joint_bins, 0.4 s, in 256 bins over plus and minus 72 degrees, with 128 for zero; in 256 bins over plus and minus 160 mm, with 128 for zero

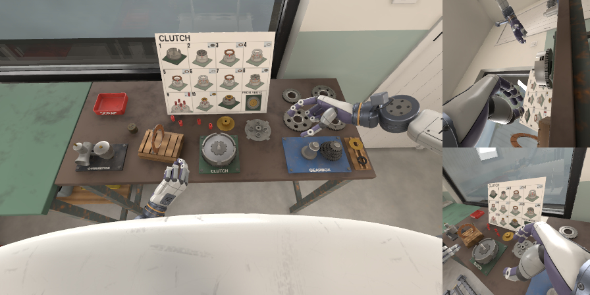R joints 20 75 -44 108 128 -32 -8, 455 -240 201, -19 74 -64, 97 25 0, 65, tips 15 7 125, 24 87 126, 6 87 126, -10 40 66, -21 39 60. L joints -3 44 -65 95 52 60 -84, 386 134 75, 100 -1 -9, -4 79 -62, 10, tips 15 -34 125, 23 -59 126, 7 -59 125, -10 -40 66, -21 -39 60. Torso joints 849. Base. Head -1 62. Camera 115 -2 691, 47 -1 -88, -2 -100 0

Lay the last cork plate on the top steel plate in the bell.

128 128 128 128 128 128 128 175 128 128 128 128 128 128 128 128 128 128 128 128 128 128 128 133 143 126 130 121 120 121 25 128 128 128 128 128 128 128 128 128 128 128 128 128 128 128 128 128 128 128 128 128
